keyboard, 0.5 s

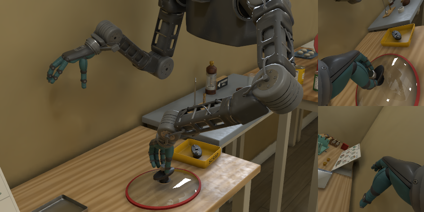R -309 478 1431, -30 94 -17, -81 -34 -48, 96, tips 15 -12 123, 21 106 124, 4 106 125, -13 107 122. L 14 737 1313, 0 100 0, 35 0 -94, 33, tips 15 -23 125, 22 -70 126, 4 -70 125, -12 -71 122. Base. Camera 1622, 0 37 93, 100 0 0

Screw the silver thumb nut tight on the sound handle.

L> r1 w2 q41
